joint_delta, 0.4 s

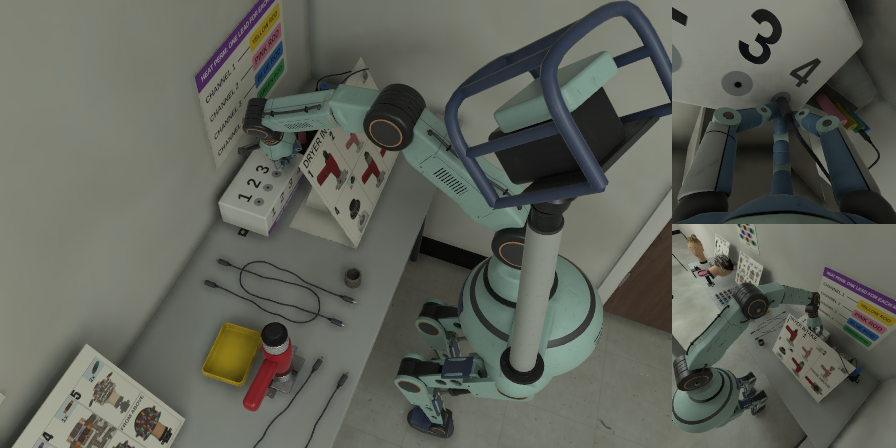R joints 2 41 68 -27 63 93, 597 -130 105, 0 -42 -91, 13 -90 41, 1, tips 0 -14 144, -1 8 143, -3 -2 142. Torso joints 200. Base. Camera 53 814 1276, 23 -54 -81, -92 -39 0

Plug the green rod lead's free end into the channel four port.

R499501496499501501540t500485502i525506504m479516505 B500500500
